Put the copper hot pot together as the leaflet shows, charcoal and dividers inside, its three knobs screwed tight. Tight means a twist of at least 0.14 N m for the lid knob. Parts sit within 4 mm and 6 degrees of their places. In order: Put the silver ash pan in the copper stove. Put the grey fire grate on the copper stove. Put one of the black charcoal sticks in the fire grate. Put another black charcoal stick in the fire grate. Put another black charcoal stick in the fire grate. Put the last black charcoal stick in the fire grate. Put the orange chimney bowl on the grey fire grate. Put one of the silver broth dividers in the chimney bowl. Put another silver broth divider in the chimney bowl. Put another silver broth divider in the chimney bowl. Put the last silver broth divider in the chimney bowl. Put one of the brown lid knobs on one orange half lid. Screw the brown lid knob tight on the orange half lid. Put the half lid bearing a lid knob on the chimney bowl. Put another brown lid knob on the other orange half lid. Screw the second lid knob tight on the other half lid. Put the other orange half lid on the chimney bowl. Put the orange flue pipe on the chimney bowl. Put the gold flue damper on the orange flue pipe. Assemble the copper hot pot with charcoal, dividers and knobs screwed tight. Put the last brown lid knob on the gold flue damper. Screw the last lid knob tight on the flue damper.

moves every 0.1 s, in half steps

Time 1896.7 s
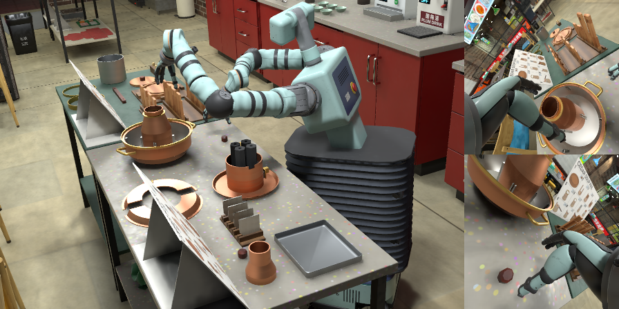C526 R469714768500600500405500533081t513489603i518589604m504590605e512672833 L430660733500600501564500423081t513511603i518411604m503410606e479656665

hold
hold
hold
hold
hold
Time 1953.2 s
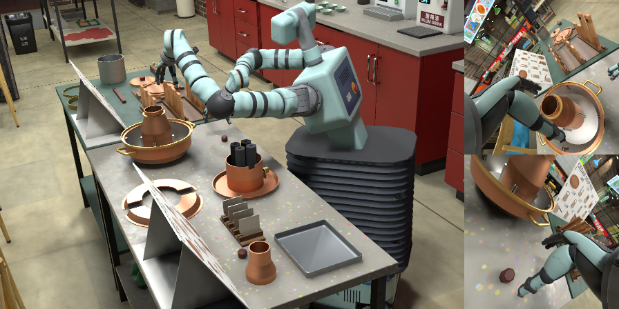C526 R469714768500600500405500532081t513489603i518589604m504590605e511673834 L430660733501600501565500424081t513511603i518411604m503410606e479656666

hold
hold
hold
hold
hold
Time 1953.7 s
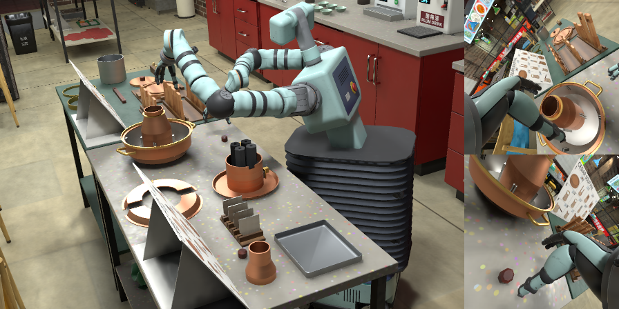C526 R469714768500600500405500532081t513489603i518589604m504590605e511672833 L430660733500600501565500424081t513511603i518411604m503410606e479656665

hold
hold
hold
hold
hold
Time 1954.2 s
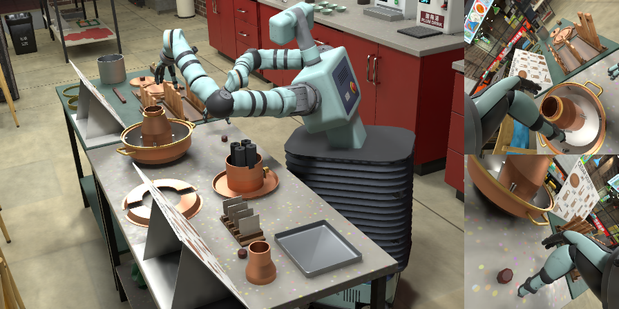C526 R469714768500600500405500532081t513489603i518589604m504590605e511672833 L430660733500600501565500424081t513511603i518411604m503410606e479656665

B502497500
B510489500
B519479499
B523473499
B520476499
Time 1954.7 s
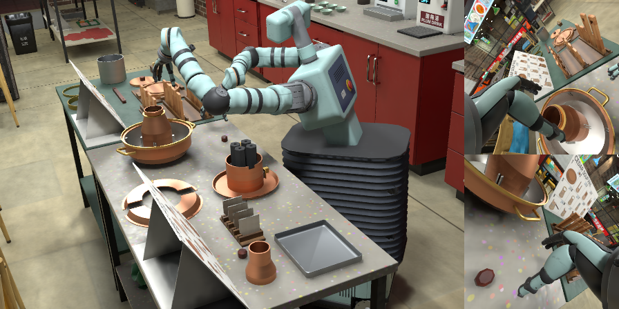C526 R466714779500600500405500532081t513489603i518589604m504590605e508672844 L426661744501600500564500424081t513511603i518411604m503410606e475656676

B512486499
hold
hold
hold
hold
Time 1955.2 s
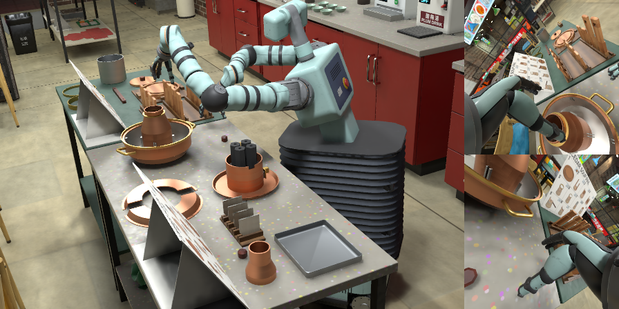C526 R465714782500600500405500532081t513489603i518589604m504590605e507672848 L425660747500600501564501424081t513511603i518411604m503410606e475656679

hold
hold
hold
hold
hold
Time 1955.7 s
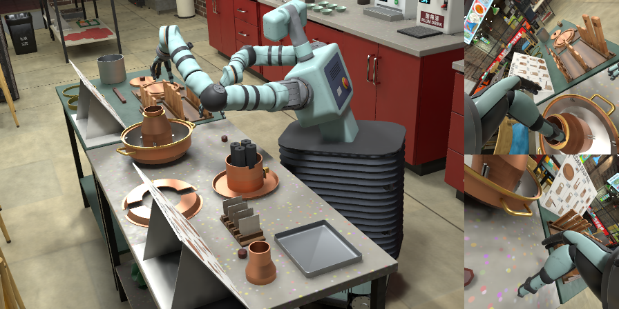C526 R464714783500600500405500532081t513489603i518589604m504590605e507672848 L425660748500600501564500423081t513511603i518411604m503410606e474656680

hold
hold
hold
hold
hold
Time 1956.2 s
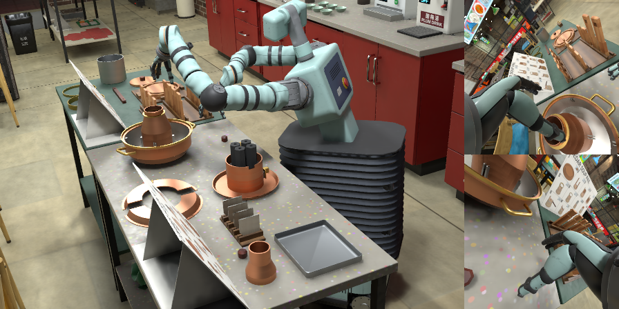C526 R464714783500600500405500532081t513489603i518589604m504590605e507672848 L425660748501600501564500423081t513511603i518411604m503410606e474656680

hold
hold
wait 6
B499501500
B492508501
B482518501
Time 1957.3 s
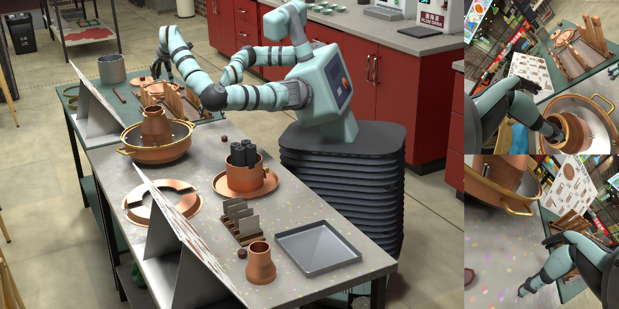C526 R465715783500600499405501532081t513489603i518589604m504590605e507672846 L425661748501600500564499424081t513511603i518411604m503410606e475656678

B475524501
B475524502
B483517502
hold
hold
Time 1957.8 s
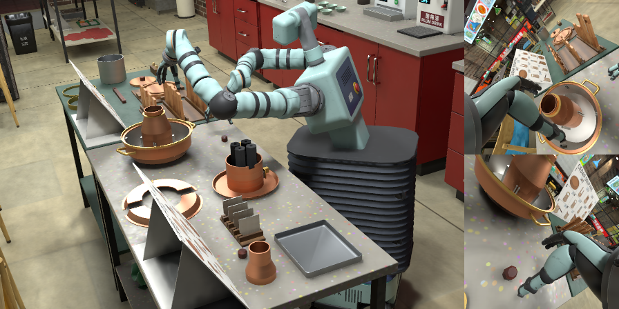C526 R471714767500600501405500532081t513489603i518589604m504590605e512672833 L432660731500600501565501424081t513511603i518411604m503410606e481656665

hold
hold
hold
hold
hold
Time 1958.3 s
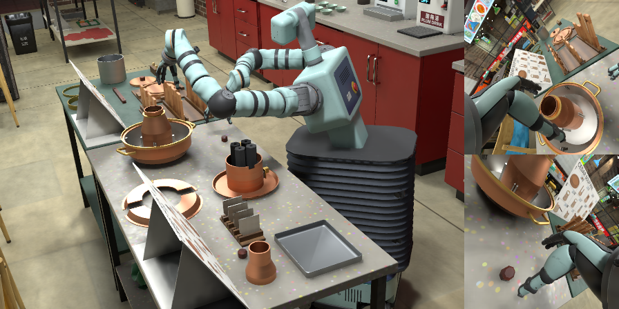C526 R471714768500600500405500532081t513489603i518589604m504590605e512672833 L431660732500600501565500424081t513511603i518411604m503410606e481656664

hold
hold
hold
hold
hold
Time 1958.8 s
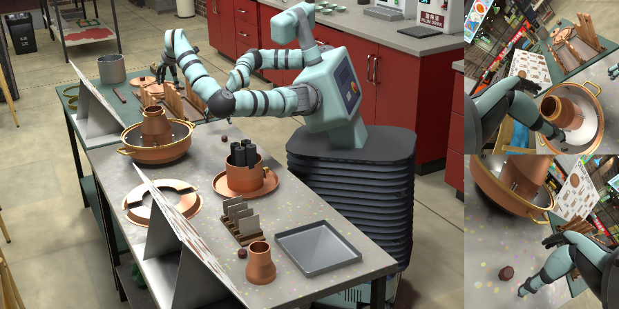C526 R470714768500600500405500532081t513489603i518589604m504590605e512672833 L431660733501600501565500424081t513511603i518411604m503410606e481656665

hold
B503497500
B512489498
B522480497
B526476497
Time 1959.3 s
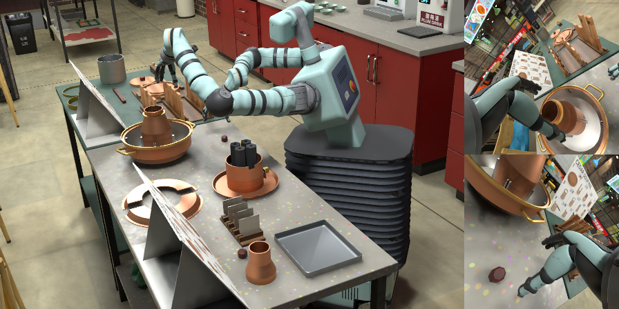C526 R468714774500600500405500532081t513489603i518589604m504590605e510672840 L429660739500600501565501424081t513511603i518411604m503410606e477656672

B522480497
B512489498
hold
hold
hold
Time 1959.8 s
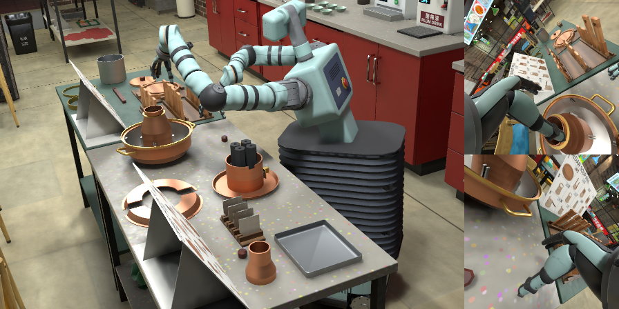C526 R465714783500600500405500533081t513489603i518589604m504590605e507672848 L425660748500600501564501423081t513511603i518411604m503410606e474656679

hold
hold
hold
hold
hold
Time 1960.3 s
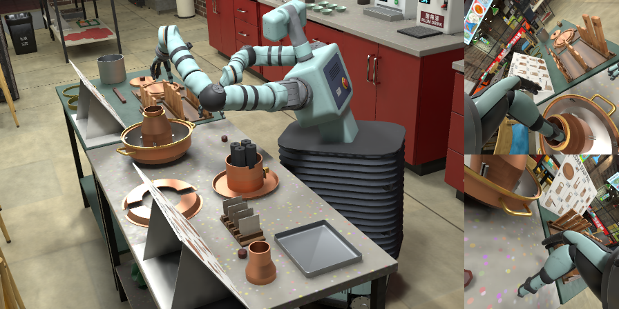C526 R464714783500600500406500533081t513489603i518589604m504590605e507672848 L424660749501600501564500423081t513511603i518411604m503410606e474656680

hold
hold
hold
hold
hold
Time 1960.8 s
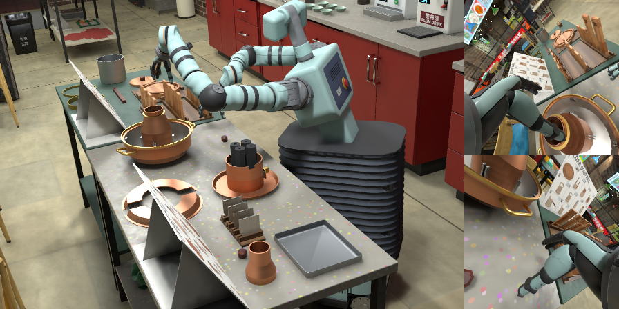C526 R464714783500600500406500533081t513489603i518589604m504590605e507672848 L424660749501600501564500423081t513511603i518411604m503410606e474656680

hold
hold
hold
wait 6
B499501500
B492509500
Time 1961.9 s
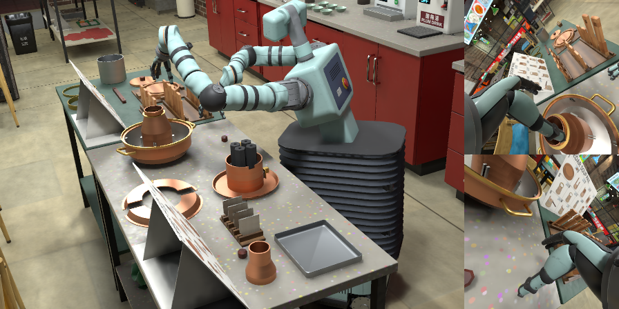C526 R464714783500600500406500533081t513489603i518589604m504590605e507672848 L424660748501600500564500423081t513511603i518411604m503410606e474656679

B482519499
B477525499
B478523500
B487514500
hold
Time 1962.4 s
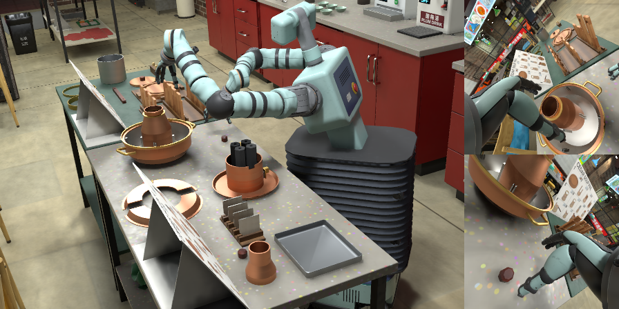C526 R470713768500600501406499533081t513489603i518589604m504590605e512672834 L430660733500600501564501423081t513511603i518411604m503410606e479656666

hold
hold
hold
hold
hold
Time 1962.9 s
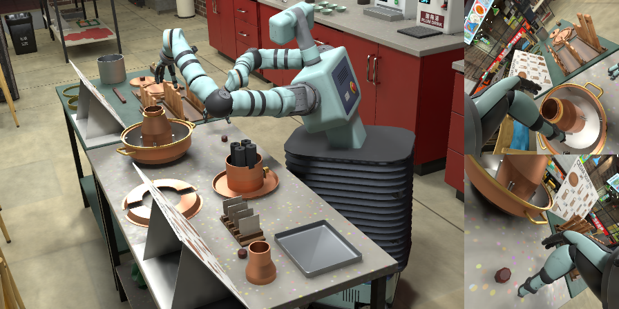C526 R469714770500600500406500533081t513489603i518589604m504590605e512672834 L430660735500600501564500423081t513511603i518411604m503410606e479656666

hold
hold
hold
hold
hold
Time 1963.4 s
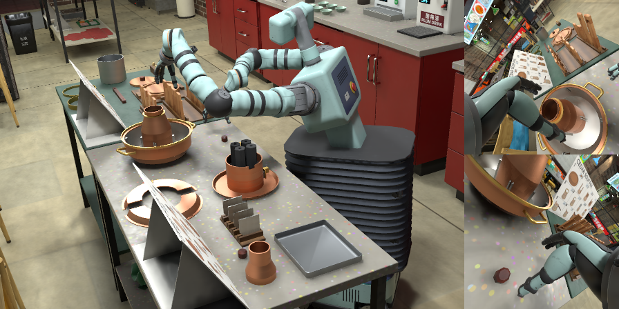C526 R469714770500600500406500533081t513489603i518589604m504590605e512672834 L429660735501600501564500423081t513511603i518411604m503410606e478656666

hold
hold
B503496500
B512487501
B521478502
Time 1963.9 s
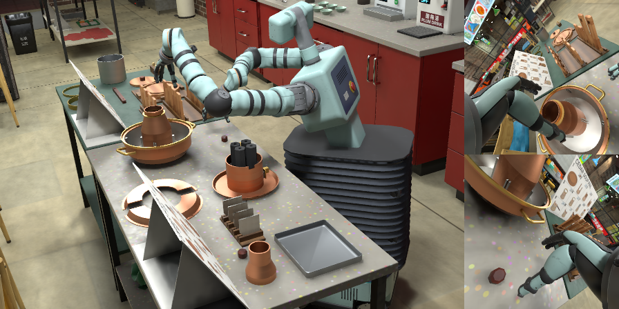C526 R468714773500600501406500533081t513489603i518589604m504590605e511672838 L428660738500600501564501423081t513511603i518411604m503410606e477656670

B523474502
B518479501
B509490500
hold
R507492486
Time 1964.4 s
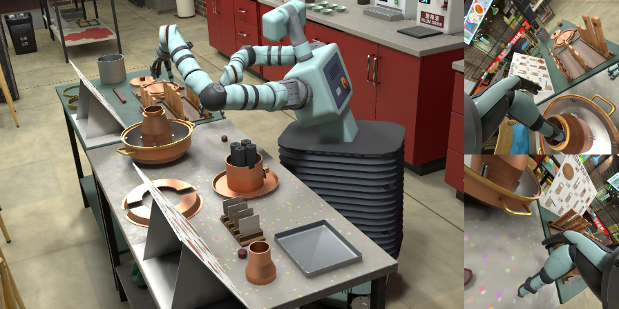C526 R464714784500600500405500532081t513489603i518589604m504590605e507672848 L425660749500600500564500423081t513511603i518411604m503410606e474656679

hold
hold
hold
hold
hold
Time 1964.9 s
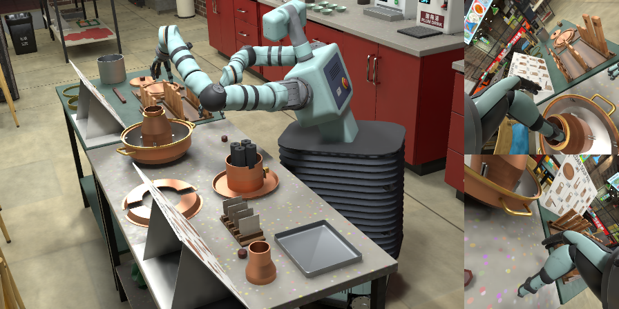C526 R464714784500600500405500533081t513489603i518589604m504590605e507672848 L424660749501600500564500423081t513511603i518411604m503410606e474656680

hold
hold
hold
hold
hold
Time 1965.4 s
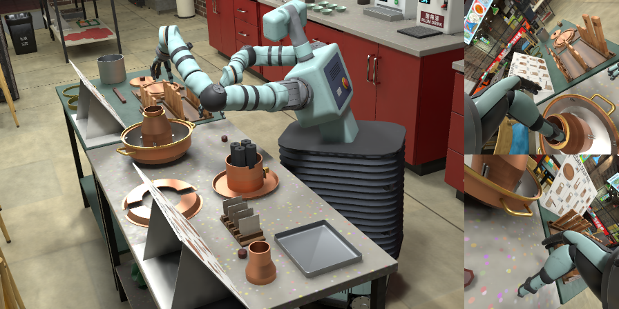C526 R464714783500600500405500533081t513489603i518589604m504590605e507672848 L425660748501600500564500423081t513511603i518411604m503410606e474656680

hold
hold
hold
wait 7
B496504500
B486514501
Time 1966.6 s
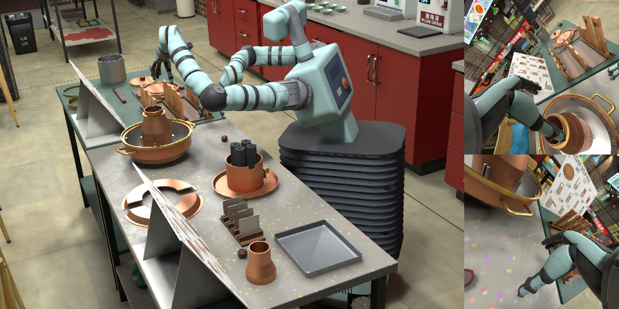C526 R464714783500600500405500533081t513489603i518589604m504590605e507672847 L425660748501600500564500423081t513511603i518411604m503410606e474656679

B477522502
B474525503
B479521502
B489511501
hold
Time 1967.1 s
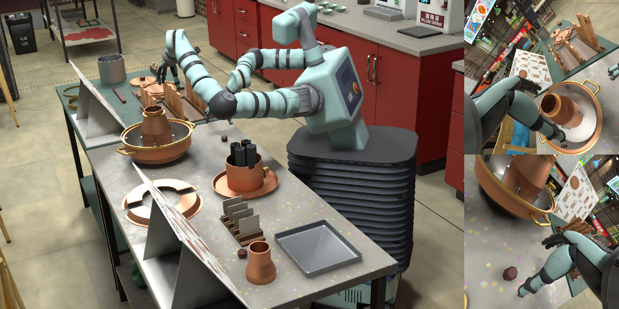C526 R471713766500600501405499532081t513489603i518589604m504590605e512672833 L432660730500600502565501424081t513511603i518411604m503410606e481656664

hold
hold
hold
hold
hold
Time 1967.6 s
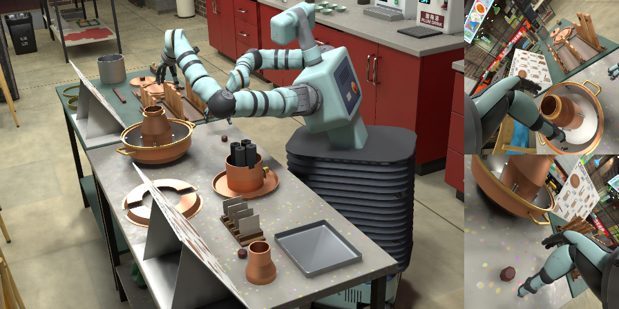C526 R470714768500600500405500532081t513489603i518589604m504590605e512672833 L431660732500600501565500424081t513511603i518411604m503410606e481656664

hold
hold
hold
hold
hold
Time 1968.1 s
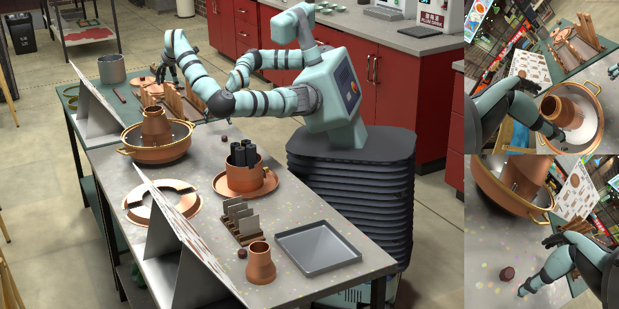C526 R470714768500600500405500532081t513489603i518589604m504590605e512672833 L431660732501600501565500424081t513511603i518411604m503410606e481656664

hold
B502498500
B509490499
B519480499
B525475499
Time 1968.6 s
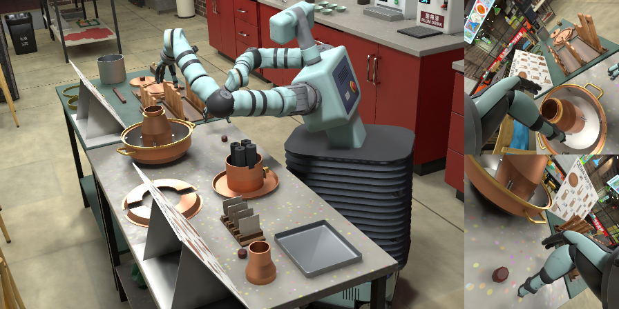C526 R468714773500600501405500532081t513489603i518589604m504590605e510672839 L429660737500600501565501424081t513511603i518411604m503410606e478656671

B523476498
B515485498
hold
hold
hold
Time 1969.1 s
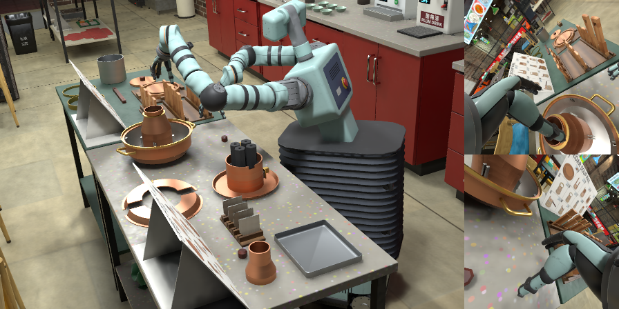C526 R465714783500600500405500532081t513489603i518589604m504590605e507672848 L425660748500600501564500423081t513511603i518411604m503410606e475656679

hold
hold
hold
hold
hold
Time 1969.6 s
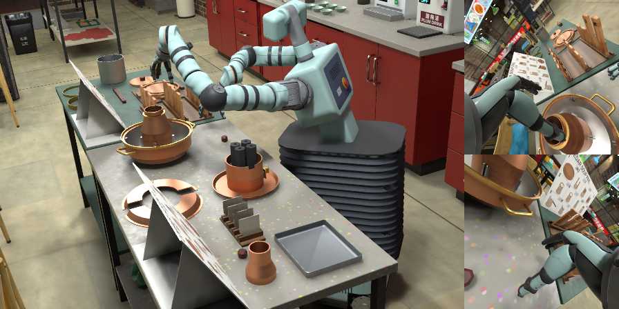C526 R464714783500600500405500532081t513489603i518589604m504590605e507672848 L425660749501600500564500423081t513511603i518411604m503410606e474656679

hold
hold
hold
hold
hold
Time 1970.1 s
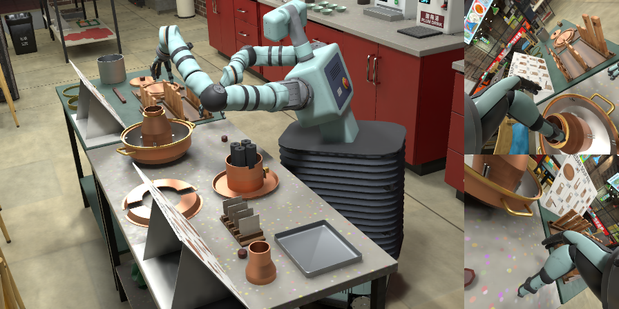C526 R464714783500600500405500532081t513489603i518589604m504590605e507672848 L425660748501600500564500423081t513511603i518411604m503410606e474656679

hold
hold
hold
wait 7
B496504500
B487512501
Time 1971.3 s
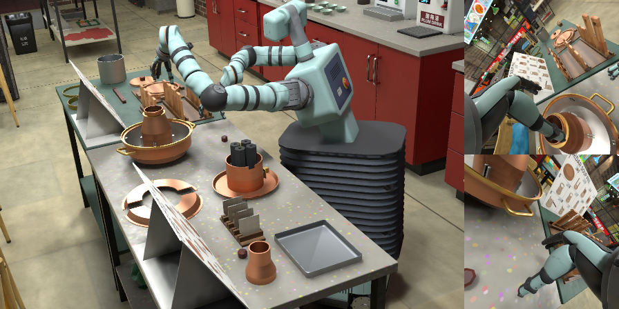C526 R464714783500600500405500532081t513489603i518589604m504590605e507672847 L425660748501600500564500423081t513511603i518411604m503410606e475656678

B478521501
B475524501
B480519501
B490509501
hold
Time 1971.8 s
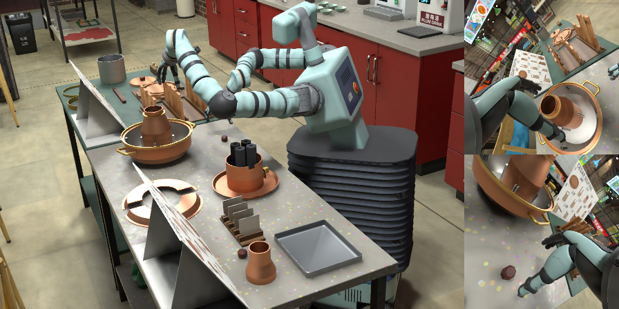C526 R471713767500600501405499532081t513489603i518589604m504590605e513672834 L432660731500600502565501424081t513511603i518411604m503410606e481656666

hold
hold
hold
hold
hold
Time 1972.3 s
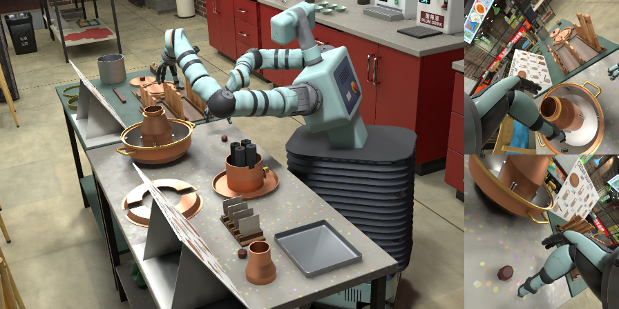C526 R471714769500600500405500532081t513489603i518589604m504590605e512672834 L431660733500600501565500424081t513511603i518411604m503410606e481656665

hold
hold
hold
hold
hold
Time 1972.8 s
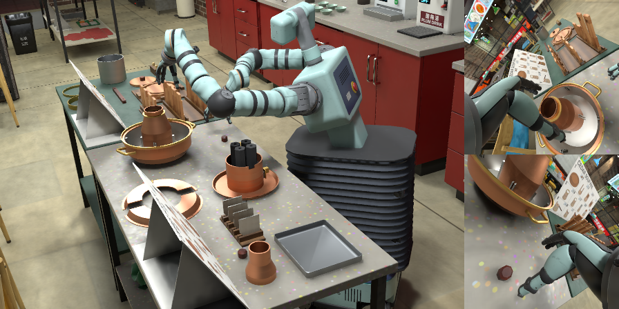C526 R470714769500600500405500532081t513489603i518589604m504590605e512672834 L431660734501600501565500424081t513511603i518411604m503410606e481656665

hold
B503497500
B512489499
B523481499
L497500514 B527477499
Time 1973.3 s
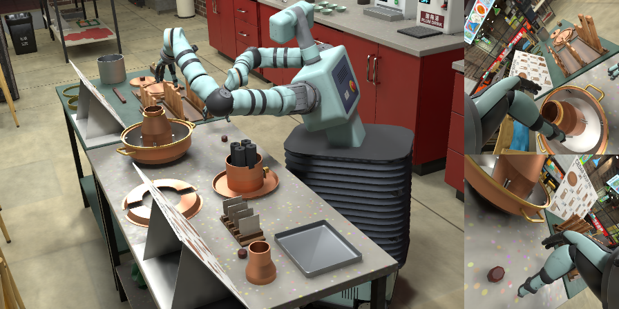C526 R469714773500600501405500532081t513489603i518589604m504590605e510672841 L430660737500600501565501424081t513511603i518411604m503410606e477656672

B523479499
B514488499
hold
hold
hold
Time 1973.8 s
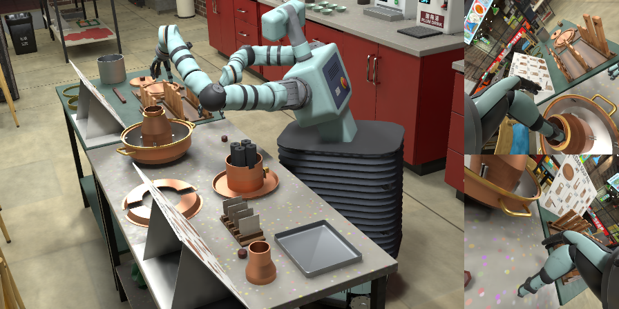C526 R464714783500600500405500532081t513489603i518589604m504590605e506672848 L425660748500600501564500423081t513511603i518411604m503410606e474656679

hold
hold
hold
hold
hold
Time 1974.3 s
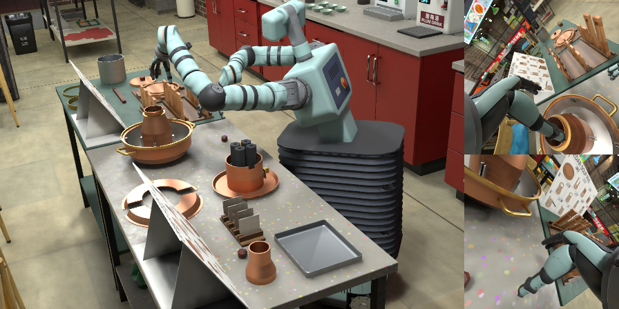C526 R463714784500600500405500532081t513489603i518589604m504590605e506672848 L424660749501600500564500423081t513511603i518411604m503410606e473656680

hold
hold
hold
hold
hold
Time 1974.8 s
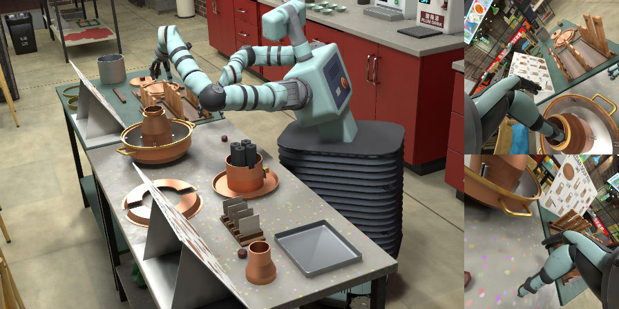C526 R463714784500600500405500532081t513489603i518589604m504590605e506672848 L424660749501600501564500423081t513511603i518411604m503410606e473656680

hold
hold
hold
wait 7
B496504500
B487512501
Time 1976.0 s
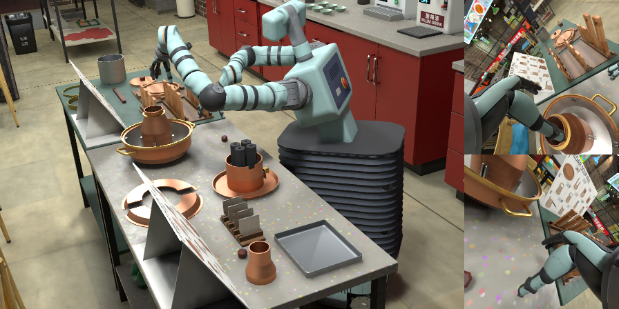C526 R464714783500600500405500532081t513489603i518589604m504590605e506672847 L424661748501600500564500423081t513511603i518411604m503410606e474656679

B477521501
B473525502
B478521502
B488511501
hold
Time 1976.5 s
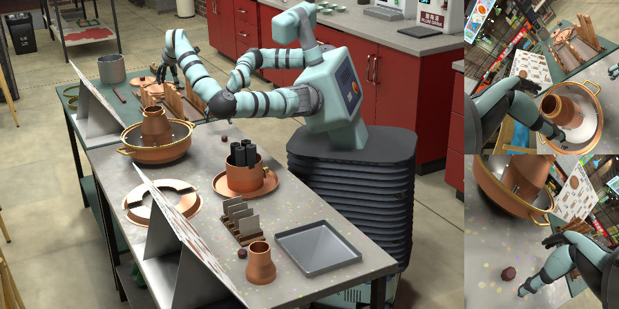C526 R471713766500600501405499532081t513489603i518589604m504590605e512672834 L432660731500600502565501424081t513511603i518411604m503410606e480656665

hold
hold
hold
hold
hold
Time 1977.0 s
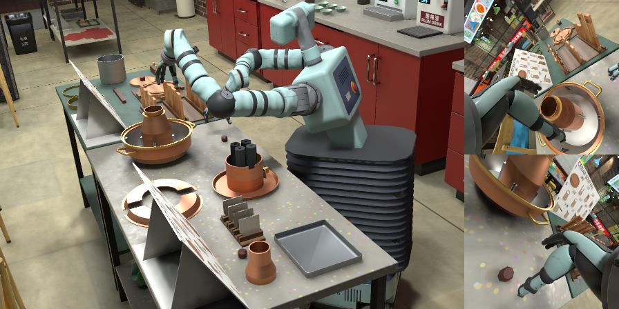C526 R470714768500600500405500532081t513489603i518589604m504590605e512672833 L431660733500600501565500424081t513511603i518411604m503410606e481656665

hold
hold
hold
hold
hold
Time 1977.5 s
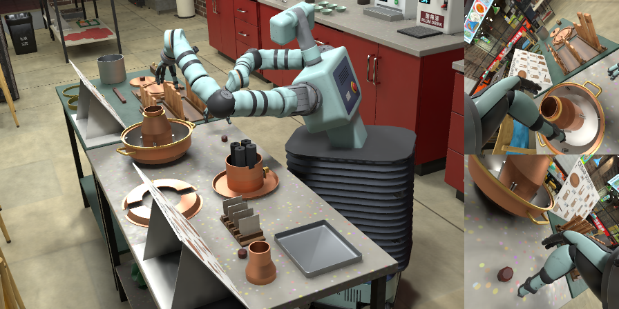C526 R470714769500600500405500532081t513489603i518589604m504590605e512672834 L430660733501600501565500424081t513511603i518411604m503410606e480656665

hold
hold
B505494500
B515483499
B522474499
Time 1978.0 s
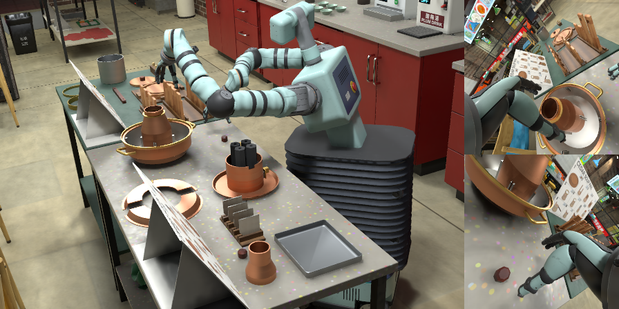C526 R469714772500600501405500532081t513489603i518589604m504590605e511672838 L430660736500600501565501424081t513511603i518411604m503410606e479656670

B523473498
B518479498
hold
hold
hold
